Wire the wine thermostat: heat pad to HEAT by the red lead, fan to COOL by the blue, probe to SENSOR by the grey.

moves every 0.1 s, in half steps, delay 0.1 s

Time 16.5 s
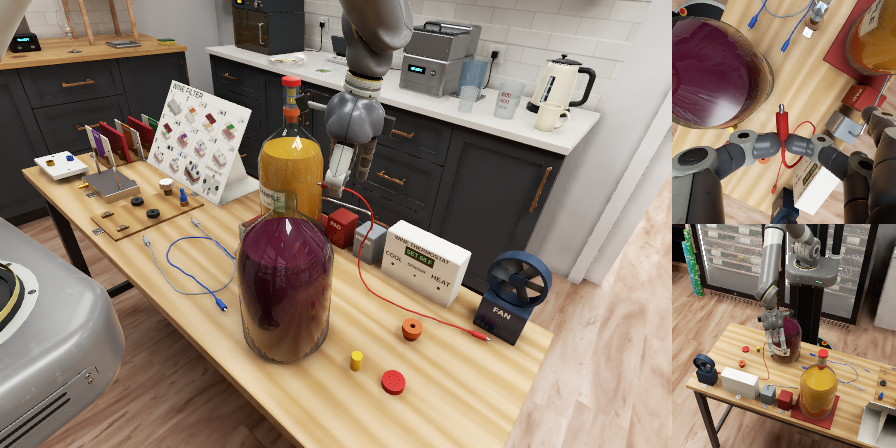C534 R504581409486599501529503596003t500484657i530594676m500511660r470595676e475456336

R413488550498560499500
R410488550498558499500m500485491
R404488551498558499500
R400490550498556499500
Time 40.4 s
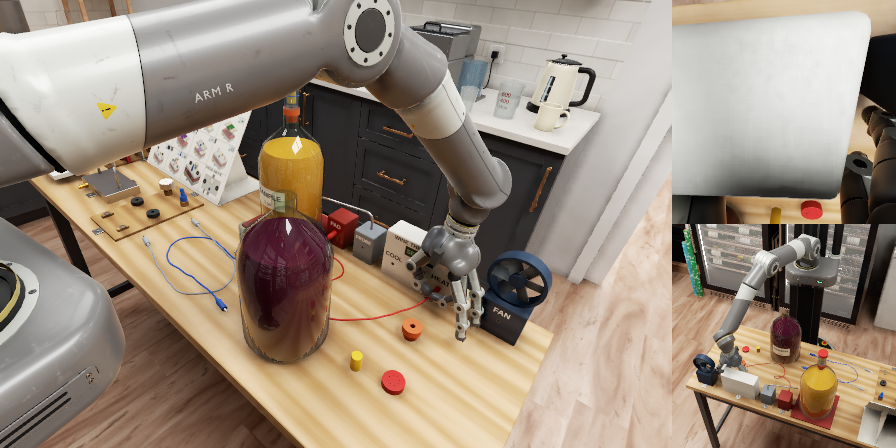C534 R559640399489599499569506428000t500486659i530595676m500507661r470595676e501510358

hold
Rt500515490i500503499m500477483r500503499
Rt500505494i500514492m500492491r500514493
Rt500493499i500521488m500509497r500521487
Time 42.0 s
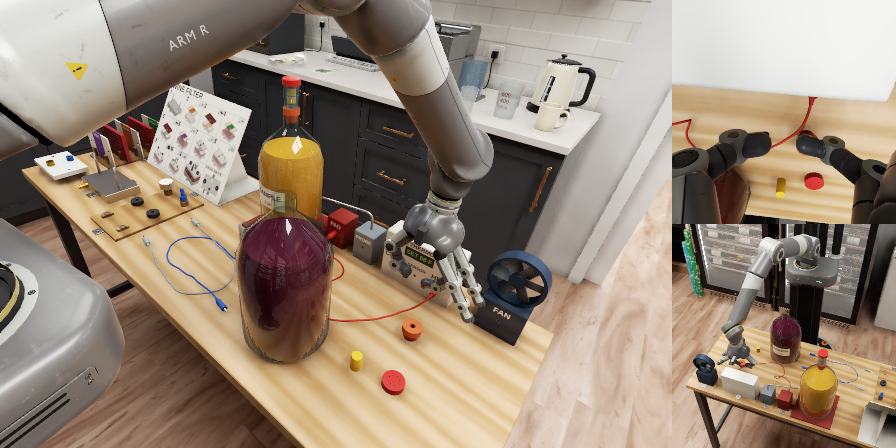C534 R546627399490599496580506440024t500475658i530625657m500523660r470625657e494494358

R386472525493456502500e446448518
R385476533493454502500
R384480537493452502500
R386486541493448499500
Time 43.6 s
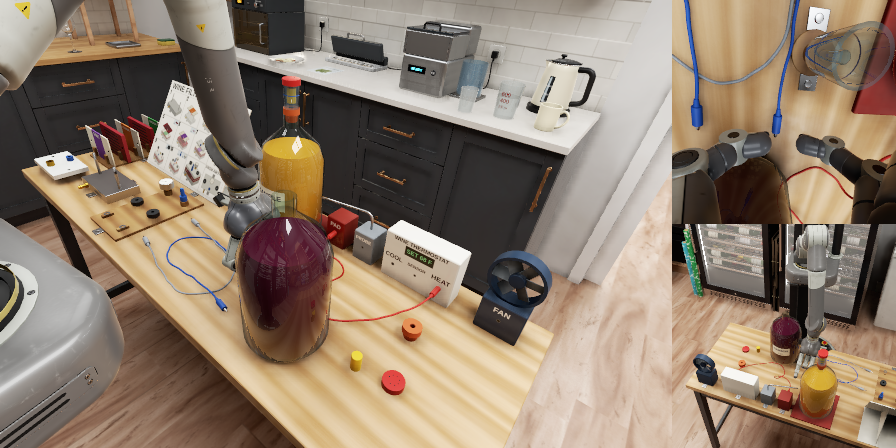C534 R465638416511599504559490580024t500475658i530625657m500523660r470625657e449476378

R500514497502498501500
hold
hold
hold
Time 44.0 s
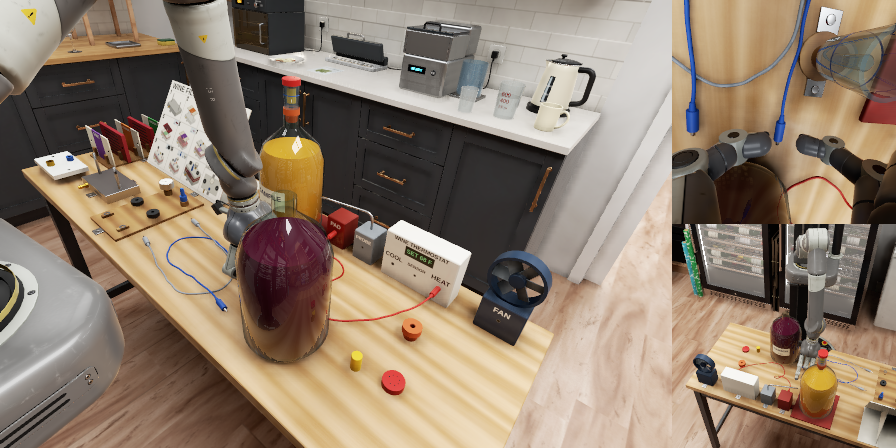C534 R465641416510599505558490581024t500475658i530625657m500523660r470625657e449479380

R499520504500498500500
R496538507
R495542506498498499500
R497536503
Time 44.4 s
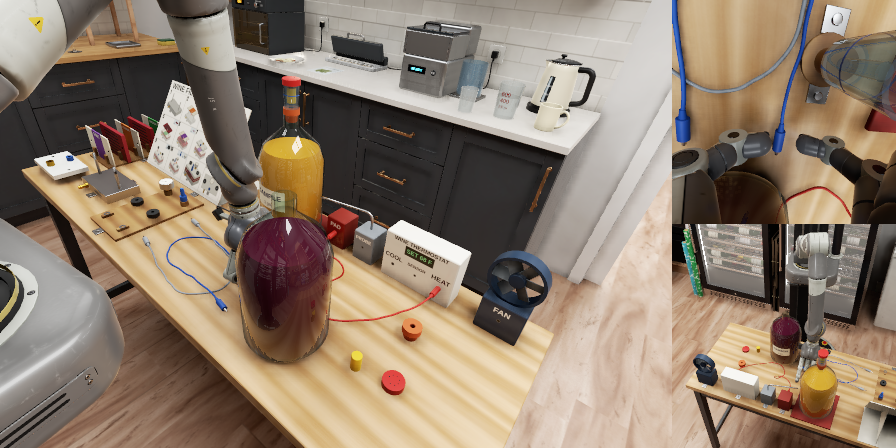C534 R464646417510599505557490581024t500475658i530625657m500523660r470625657e449482382

R500520500
hold
Rt500500501
hold
Rt500503501m500496500
Rt500504501m500495500
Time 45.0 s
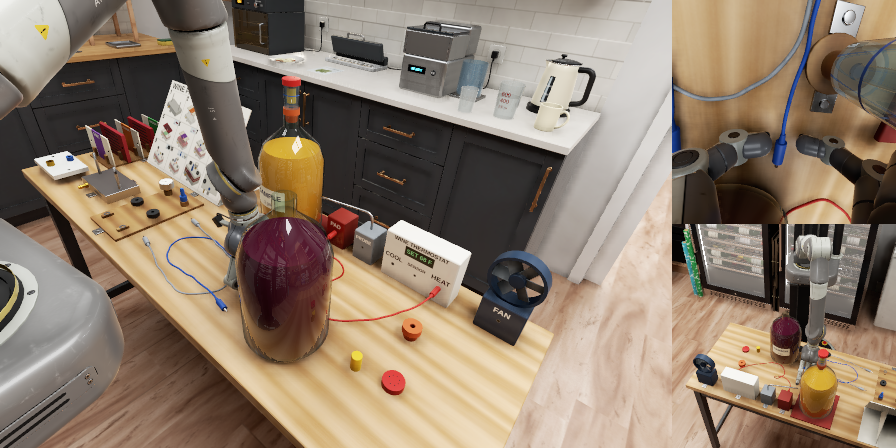C534 R464650417511599505557490582024t500476657i530625657m500523660r470625657e448487385

Rm500495500
Rt500503501m500495500
Rt500503500m500495500
Rt500503500m500495500
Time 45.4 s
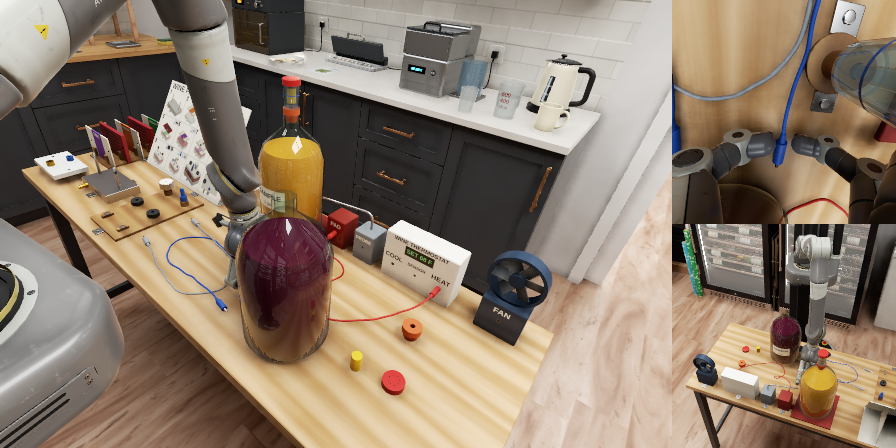C534 R464649417511599505557490582014t500479658i530625657m500517660r470625657e448487385

Rt500504500m500495500
Rt500504500m500495500
Rt500499500m500499499
Rt500500499i500498502m500496497r500499501
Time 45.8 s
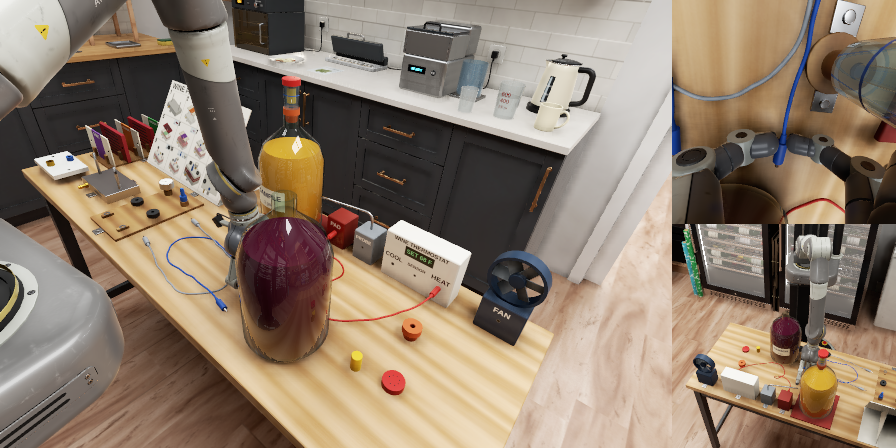C534 R464649417511599505557490582006t500483658i530625657m500512661r470625657e448487385

Rt500502498i500494505m500493495r500495504
Ri500493506m500494497r500492507
Rt500502499i500493506m500497499r500493506
R500494500i500492506r500492506
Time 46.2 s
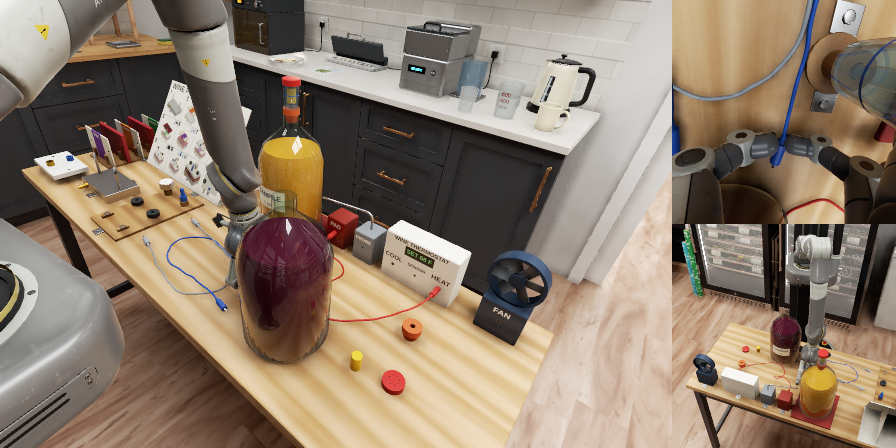C534 R464650417511599505557490582005t500482657i530620661m500511659r470621661e447487385

R500486500i500492506
R500482500t500503499m500496499r500494504
R500480500t500502499i500494504m500497499r500493504
R500474500t500503499r500493504
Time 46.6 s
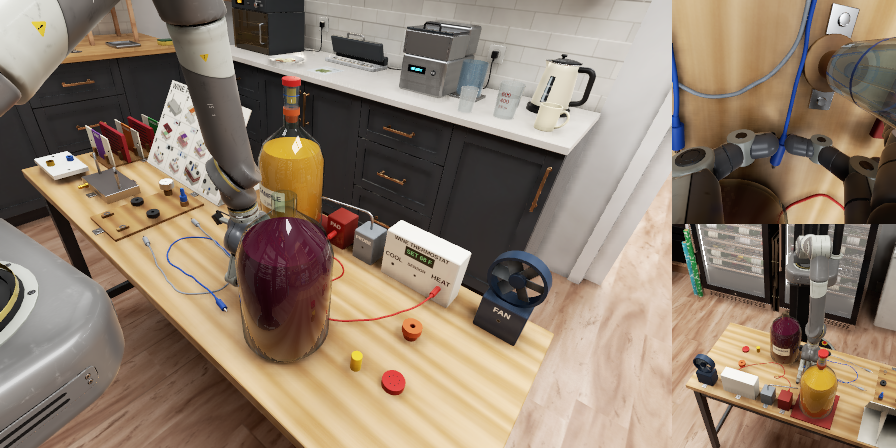C534 R464647417511599505557490582005t500482657i530612667m500511659r470612667e447485384

R500470500m500496498r500494504
R500468500i500497501r500495503
R500470500500500500500e510476482
R500474500i500497501e508480484
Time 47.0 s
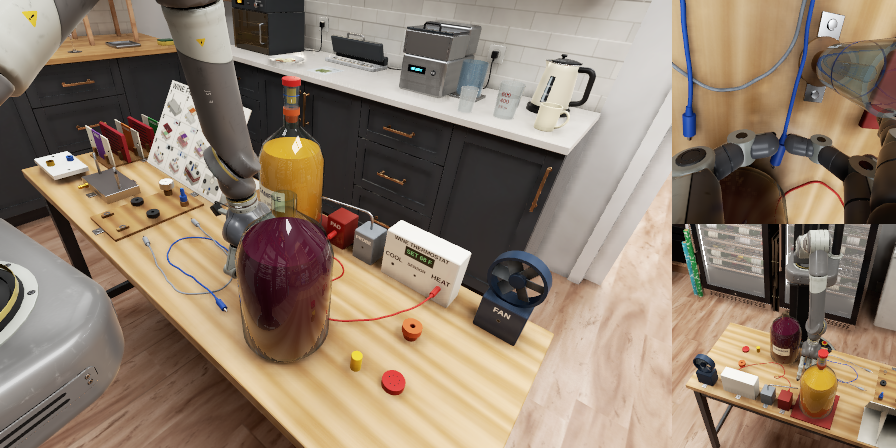C534 R464641417511599505557490582004t500483657i530607670m500511660r470605672e448479380

R500482500i500497502e505486488
R500490500
hold
hold
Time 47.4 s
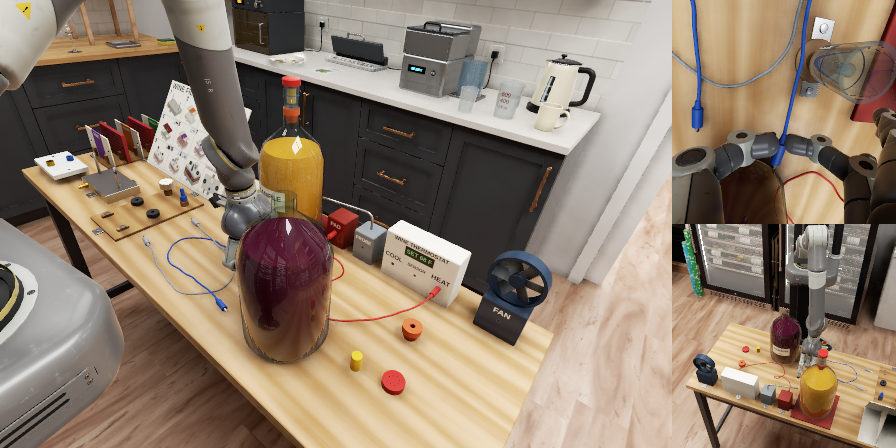C534 R464637417511599505557489582004t500483657i530604672m500511660r470603672e449476378

hold
R498480499t500504498i500498501m500495498r500498501
R494456498i500496502r500496502
R489432494500496500500i500495502r500495503
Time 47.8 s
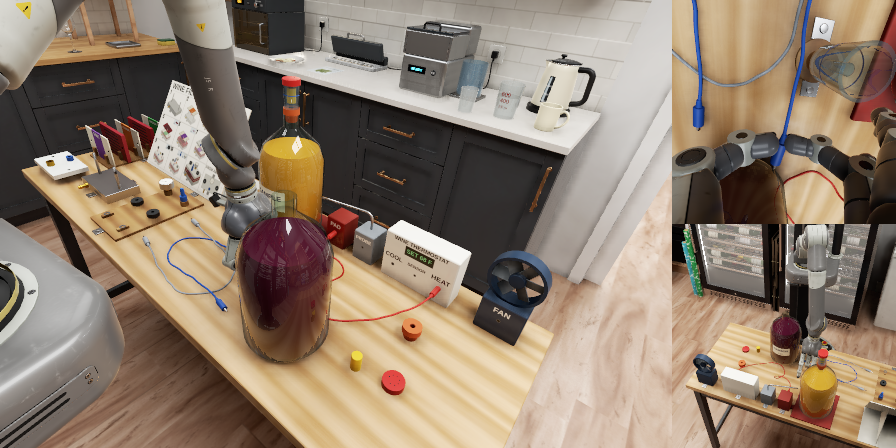C534 R464635417511599505557490582004t500483657i530603673m500511660r470602673e449475377

R486416491500494500500i500495502m500494497r500495502
R486402489500490500500t500505498i500496502m500493497r500496502
R488394490500486503500m500492496
R496390492500480503500t500507497i500498501m500490495
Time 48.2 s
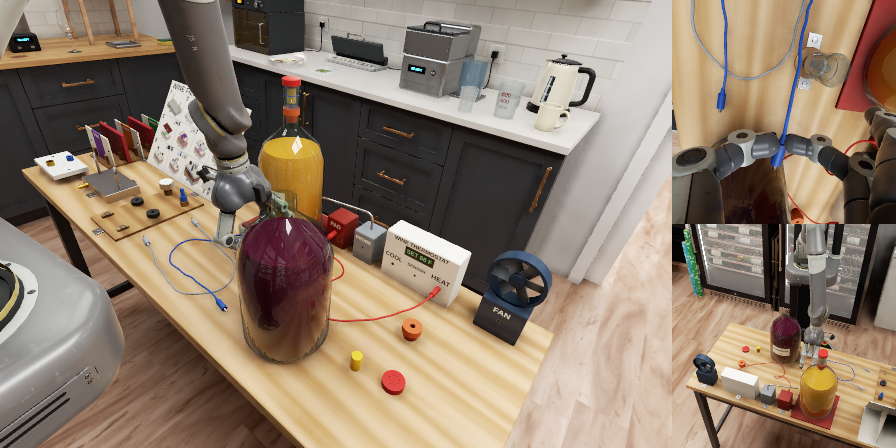C534 R461617415511599507552489584004t500483657i530597675m500510660r470596676e448461364

R509392495499472502500t500507496m500489494r500499500
R527406499499462502500t500508496m500488493
R546420504497454503500m500487493
R566440508497448503500
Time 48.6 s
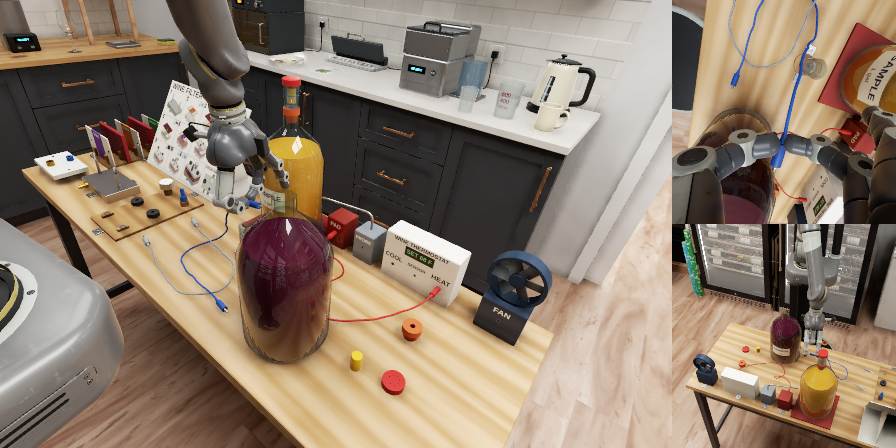C534 R463594414509599510533488594003t500484657i530595676m500510660r470595676e450449345

R579460511499442502500
R588484510499440502500
R595504508500440503500
R598522503500440503500e593544488
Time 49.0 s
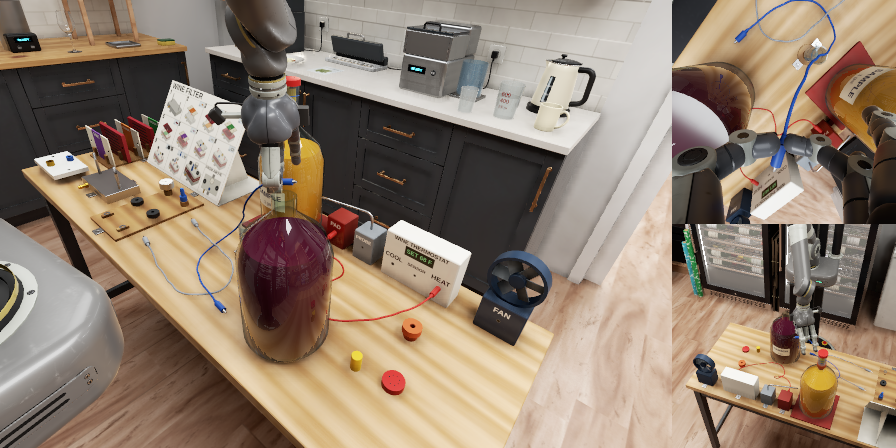C534 R479584416503599511491489599002t500484658i530595676m500510660r470595676e461449337

R601536497499442502500
R598550495500446500500
R593560494500448500500
R587568489500452500500
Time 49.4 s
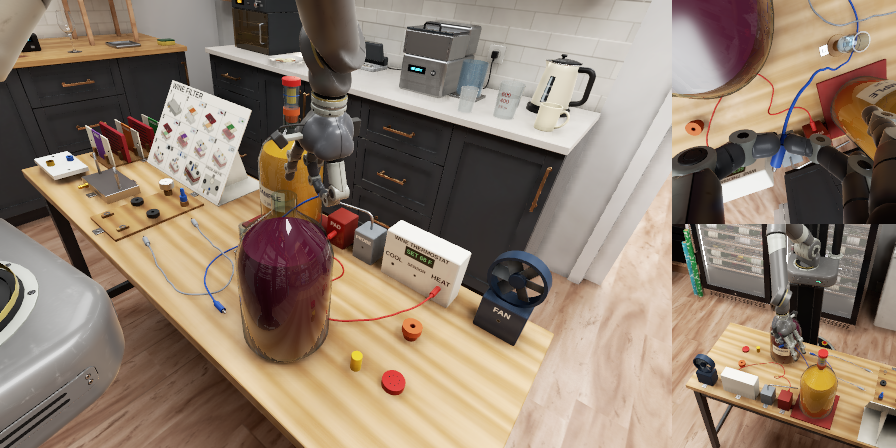C534 R500592416496599510449489585002t500484658i530595676m500510660r470595676e481461335

R581574486500458500500
R571582486501462498500
R560590484501466498500
R548596485500470500500
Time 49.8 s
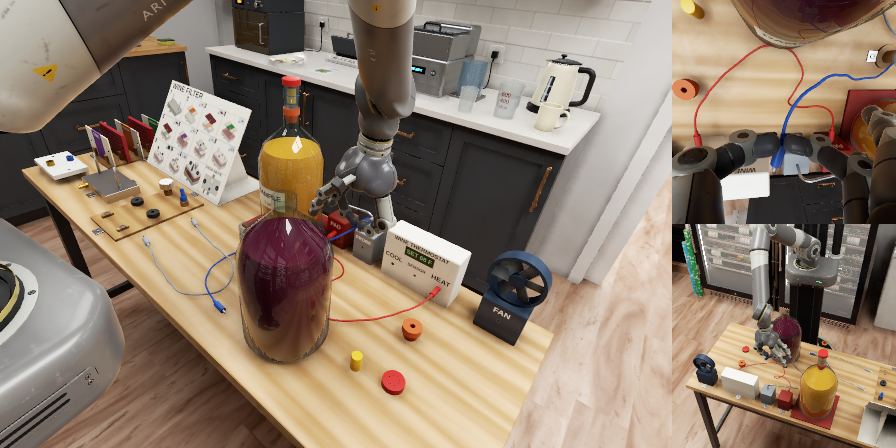C534 R518608413492599508423489563002t500484658i530595676m500510660r470595676e497477336

R540598489498474499500
R531596497498482499500
R523584506501488498500
R518562512501494498500
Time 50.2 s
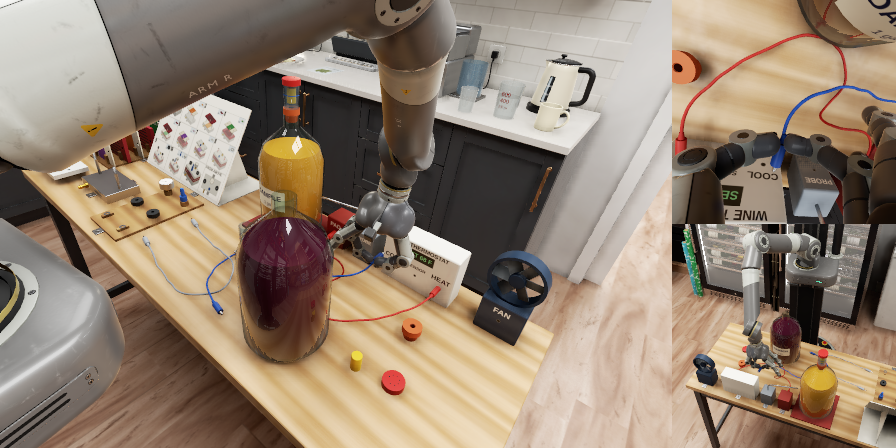C534 R528630411490599505413489547002t500484658i530595676m500510660r470595676e507495339

R516536516
R511516512500500497500
Rt500507496i500499500m500489493r500499500
Rt500504498m500493496r500499501
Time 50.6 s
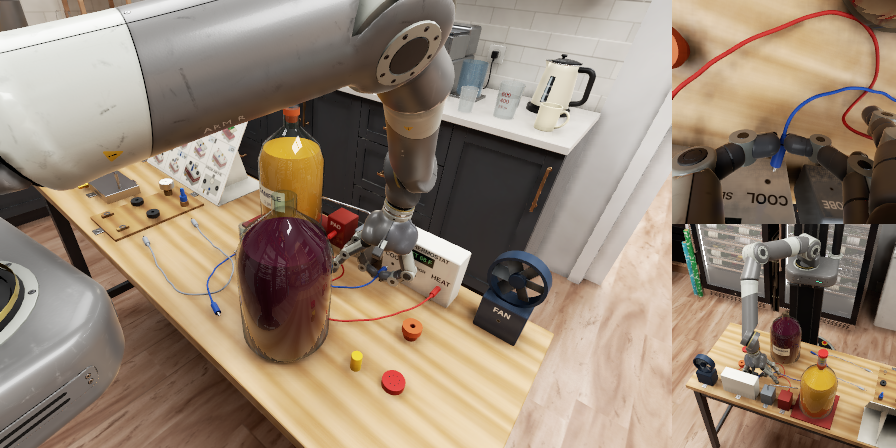C534 R531640414490599505411489545002t500484658i530595676m500510660r470595676e508505343

Rt500503498m500495497
hold
R500500500498500499500t500504498i500502500m500493496r500501499
R498500499482502493500t500507496i500503499m500489493r500502499
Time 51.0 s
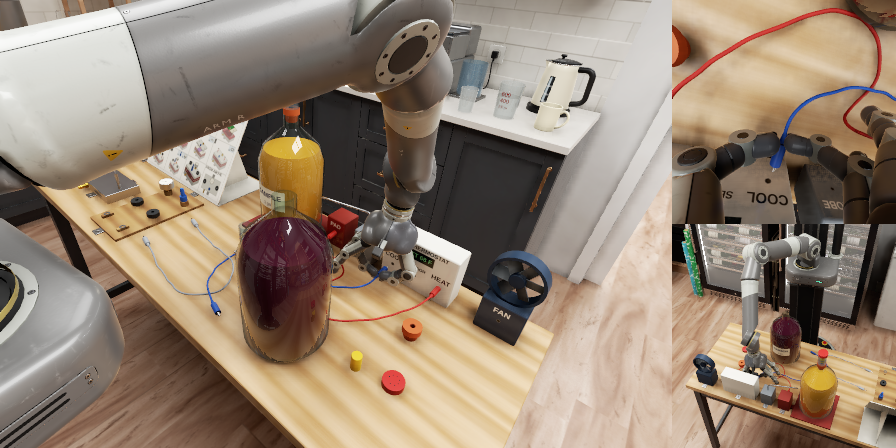C534 R531640414491599505411489545003t500484658i530594676m500510660r470594677e508505343

R500500500469502487500i500501500r500501499
R504498511476502491500t500509495m500486492
R510498513t500510494m500484490
R514498509t500510495i500498501m500485491r500499501
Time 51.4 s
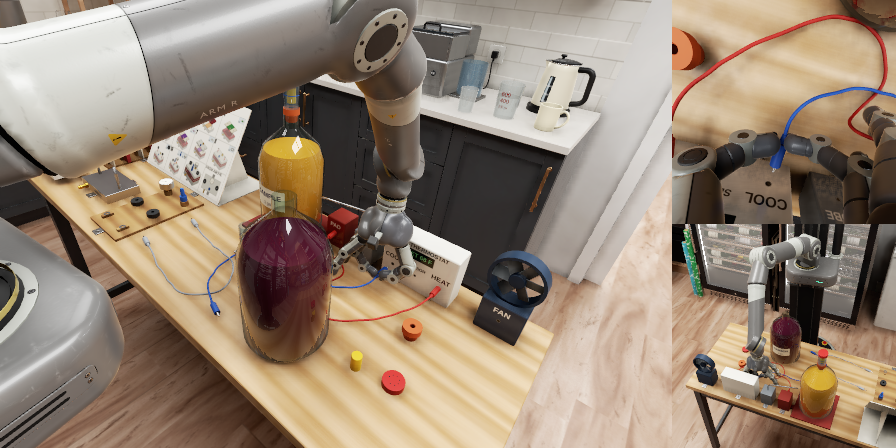C534 R532640414496599490411501546002t500484657i530596676m500510660r470595676e503506353

R511500512498500499500t500508496m500488493
R507500516m500487493
R509500515
R511500509507500495500e505500494
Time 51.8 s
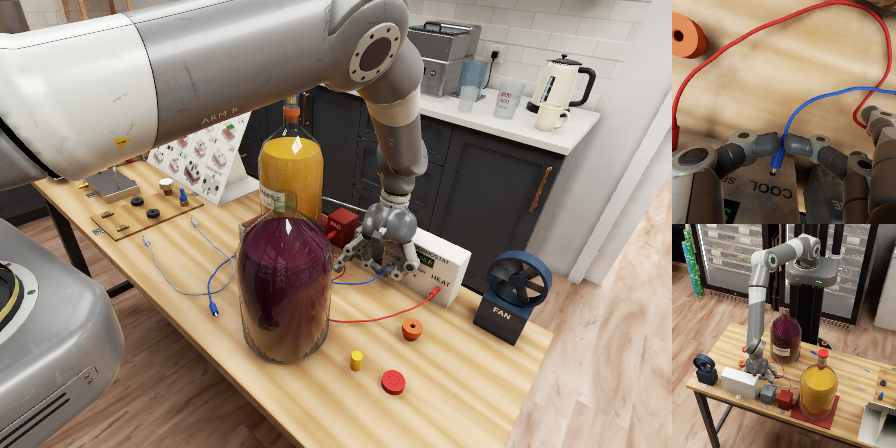C534 R534640417497599489412502547002t500484658i530594677m500510660r470594677e502508356

R509502508510500490500e507488485
R511498512509500492500t500509495m500484490e503490490
R511498515507500495500t500511494i500500499m500481488
R514496517t500513492m500479486
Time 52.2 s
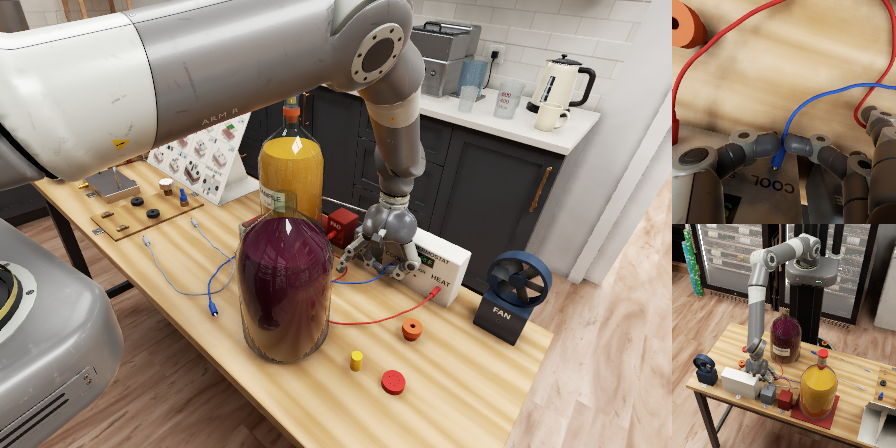C534 R536640418501600493412504547002t500484658i530594677m500510661r470594677e503508355

R516494518t500514491m500476484
R518494520t500515490i500501500m500474482
Rt500516490m500473481
hold
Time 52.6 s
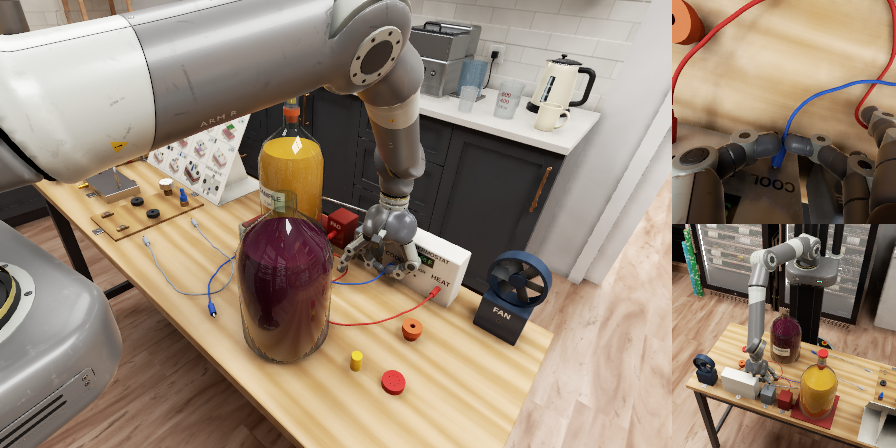C534 R536641419501600494412504547002t500485658i530594676m500511661r470594677e503509355

Rm500472481
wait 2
R516494521
R519494524
hold
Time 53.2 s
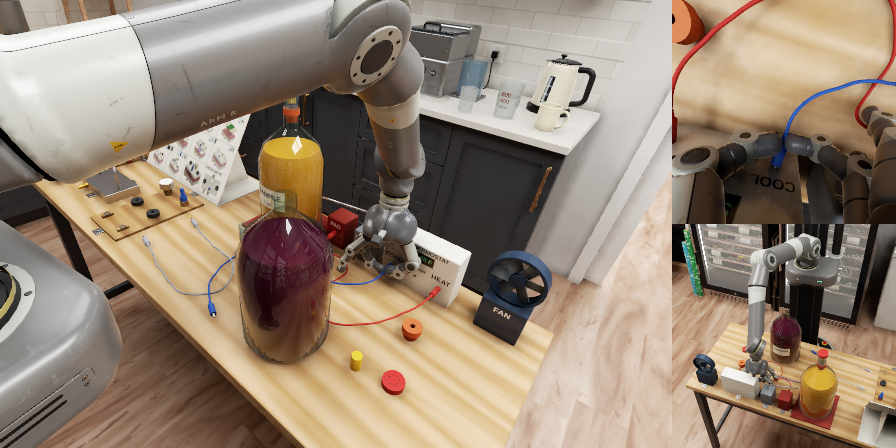C534 R536641419501600494412504547002t500486658i530595676m500511661r470594677e503509355

R519492524
hold
hold
R511490512505498497500t500513491m500475484
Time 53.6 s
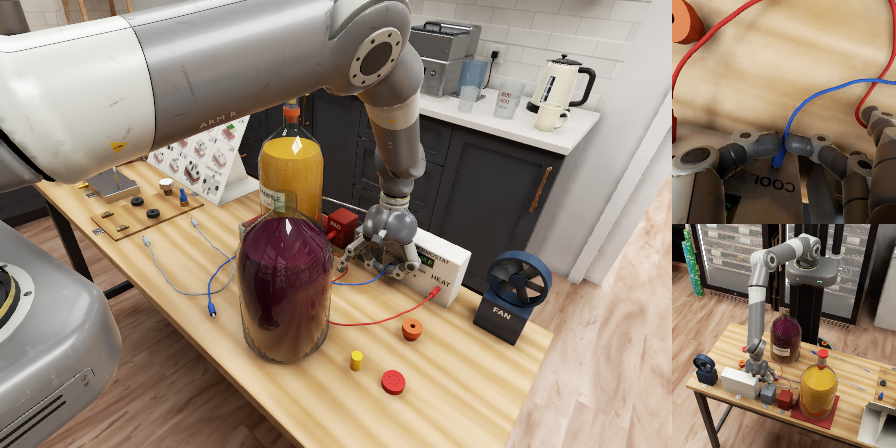C534 R536641419501600494412504547002t500486658i530595676m500511661r470594677e503509355

R505490504509498495500t500511493m500478487
R503490503508498496500t500510494m500481489
R503492503505498497500t500509494m500482489
R503492503t500509494m500484490
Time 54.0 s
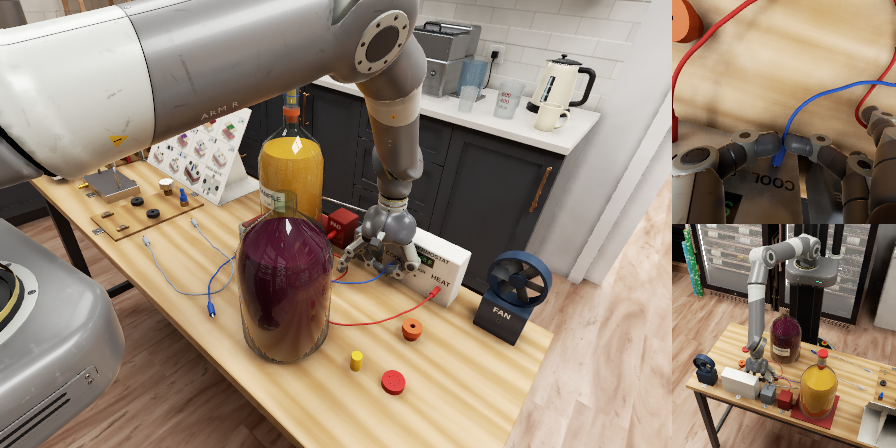C534 R536640418503600499412504547002t500485659i530595676m500510662r470594677e503505353

Rt500509495m500484491
Rt500508495m500485491
hold
R502496504m500486492
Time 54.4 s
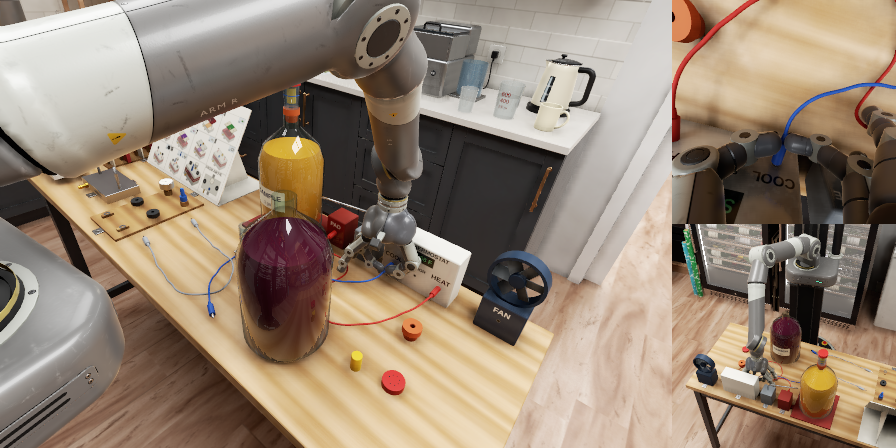C534 R536640418504600499411504546002t500485659i530595676m500511662r470594677e503504352

hold
Rt500509494i500502499m500484490r500502499
Rt500514491i500504498m500476484r500504498
R503496505t500517488i500502499m500472480r500503499
R508494509r500500499
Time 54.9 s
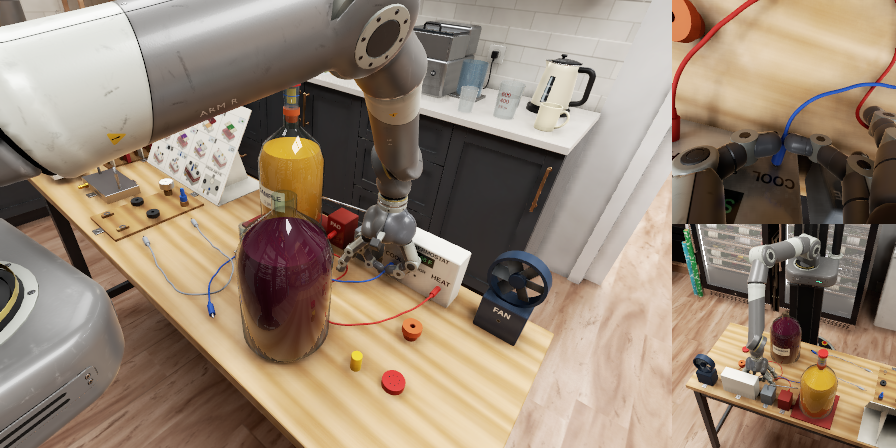C534 R536640418504600499411504546002t500485659i530597675m500510662r470596676e503504352

R510494513i500498501m500472479r500498500
R514494517t500517488r500498501
R516494521
hold
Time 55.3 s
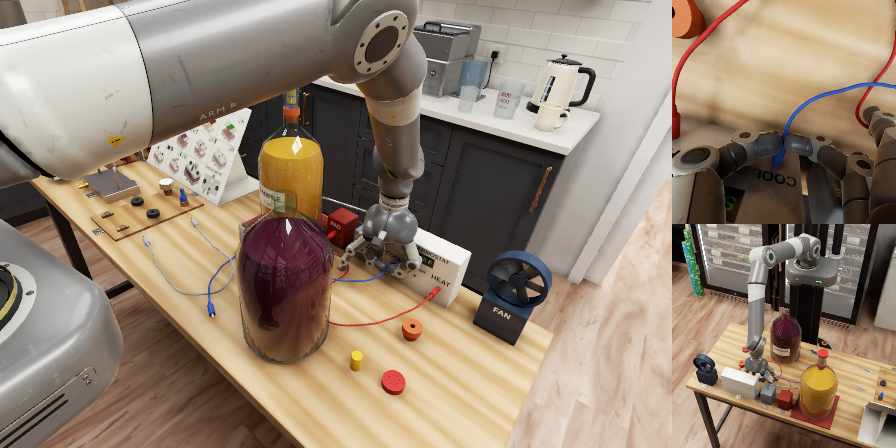C534 R537640419504600499412504547002t500485659i530596676m500511662r470595676e503505353

hold
R513494516
R511494515
R505494507
R499494502
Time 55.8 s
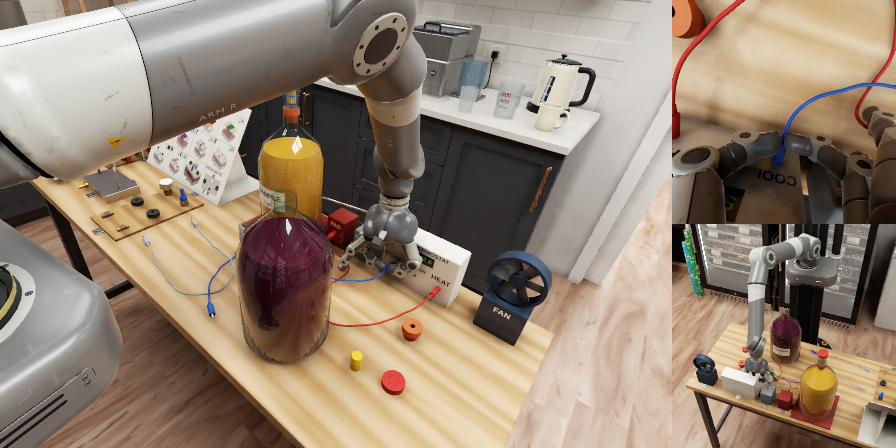C534 R537640419504600499412504547001t500485659i530595676m500510662r470595676e503506353

R497496497
R495496496
hold
hold
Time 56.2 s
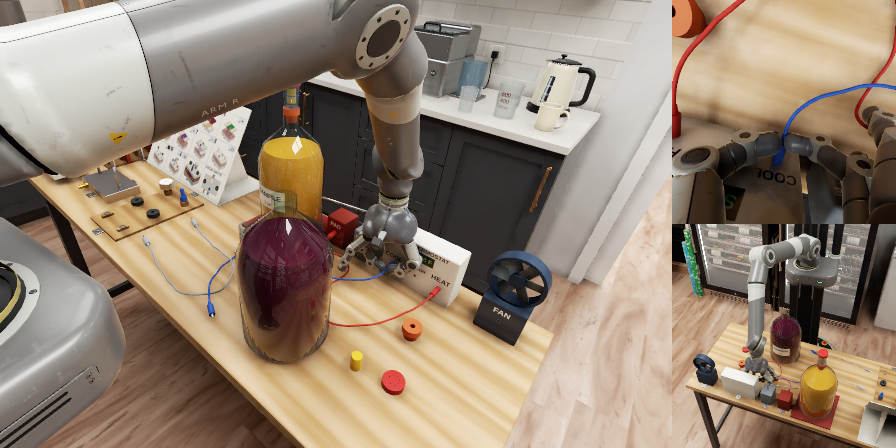C534 R537640419504600500411504546001t500485659i530595676m500510662r470595676e503504352

Rm500472480
Rt500511492i500507497m500481486r500507496
Rt500500496i500517491m500498494r500517491
Rt500491500i500526483m500511498r500521487
Rt500490501i500521485m500513499r500518488
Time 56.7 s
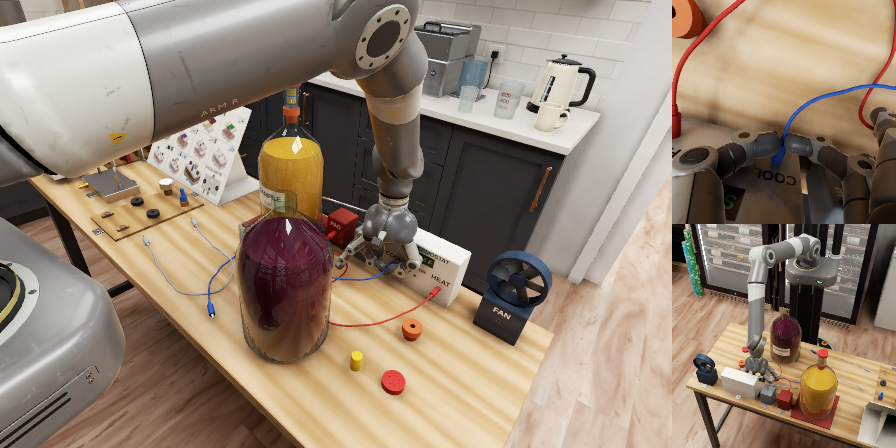C534 R537640419504600500411504546004t500484658i530607671m500511660r470607671e503504352

Rt500490501i500513489m500513501r500513490
Rt500495500i500506495m500506501r500510492
Rt500499499m500501500
R500496500
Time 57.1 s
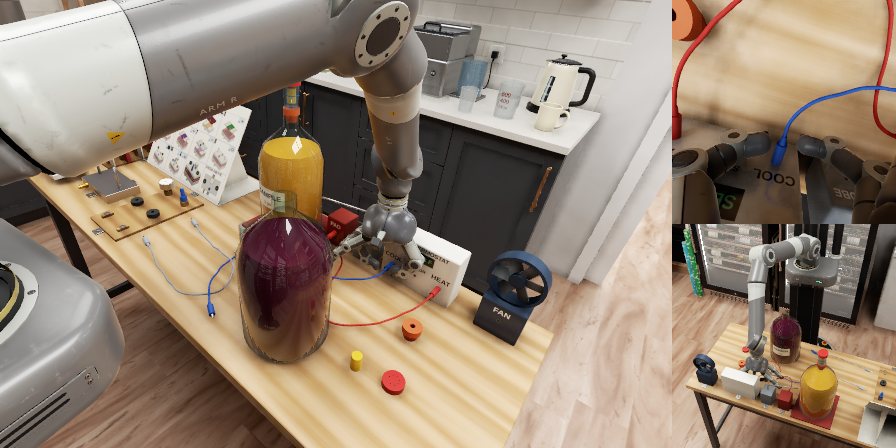C534 R536639419504600500411504546025t500475658i530624657m500524660r470624658e503504352

R493482499
R484464500500498500500
R464450506503492500500
R443442513503486500500
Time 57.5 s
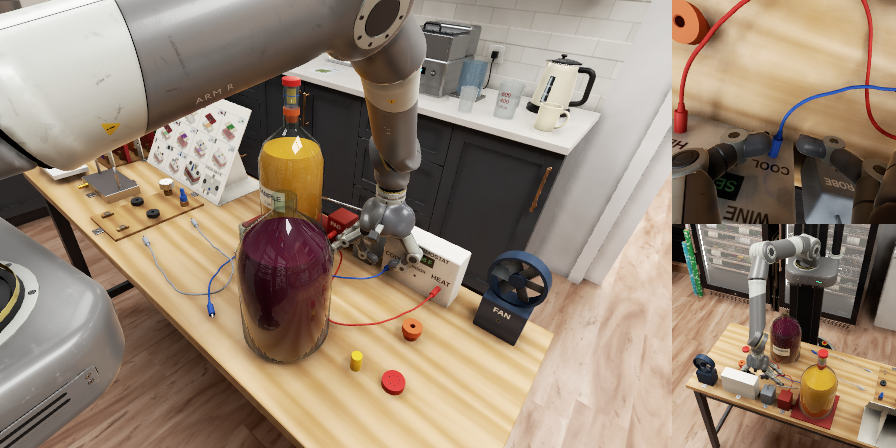C534 R534634419505600500411504545024t500475658i530624657m500523660r470625657e502500351

R424442520500482500500
R408448528500478500500
R398456530502474501500
R395462530502474501500
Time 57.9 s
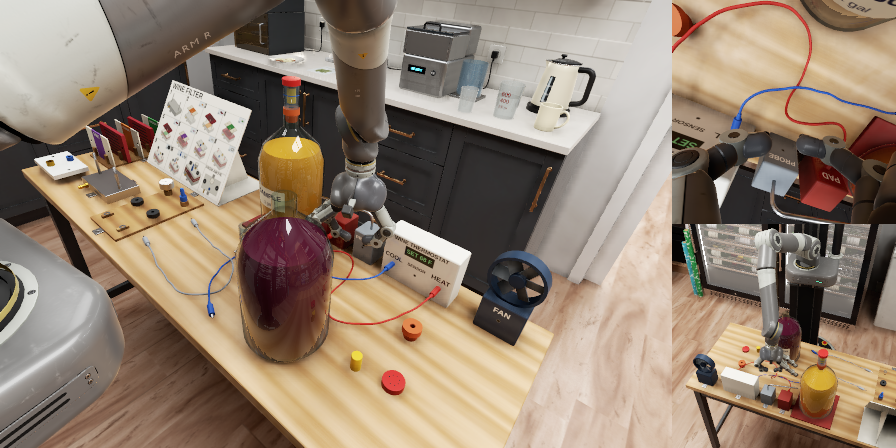C534 R516622424505600503405504531024t500475658i530624657m500523660r470625657e495487351

R393466529502474501500e468466510
R392472528503472500500e468470510
R390478526504472501500
R388482527504472501500
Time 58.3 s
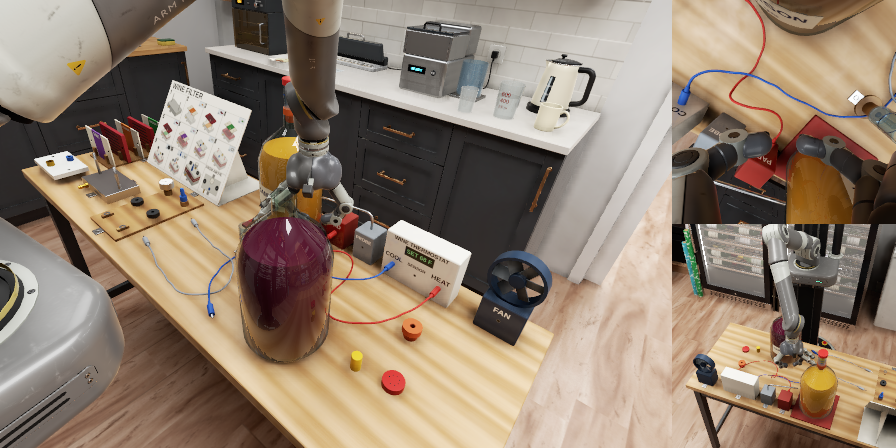C534 R492615430504600506401504510024t500475658i530624657m500523660r470625657e487478354

R388488527506472499500
R389494528506472499500
R389500528506470502500
R391506532506468502500
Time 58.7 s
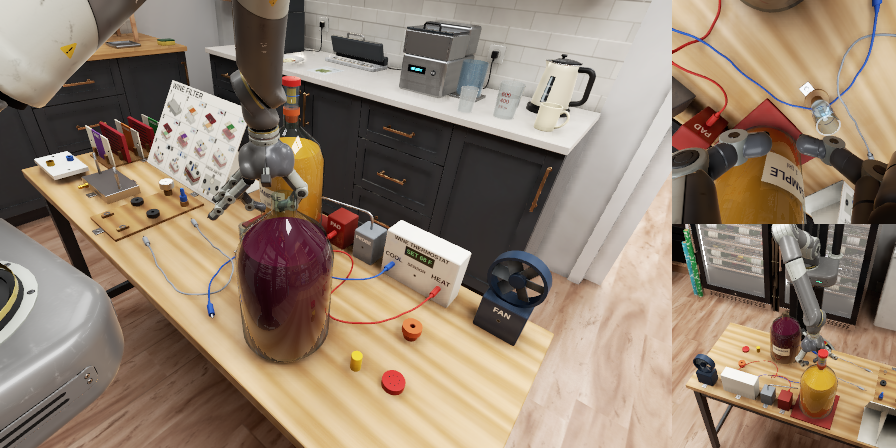C534 R467613436503599511401504488024t500475658i530624657m500523660r470625657e478474359

R393514536506468502500
R396520541505468504500
R399528547506466505500
R406532552506464505500e489554548
